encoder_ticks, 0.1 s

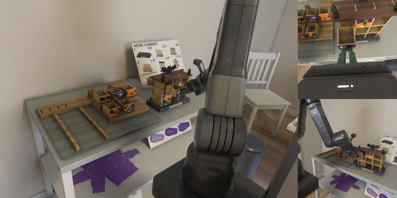R joints 50 29 129 -75 -34 32, 403 -252 145, 71 0 -71, -1 -100 -1, 10. Torso joints 469. Base. Camera -162 448 547, 68 -58 -45, -62 -78 7
2621,2372,3517,1199,1656,2407,10,469,0,0,2048

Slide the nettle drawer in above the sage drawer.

2641,2374,3502,1161,1651,2430,0,469,0,0,2048
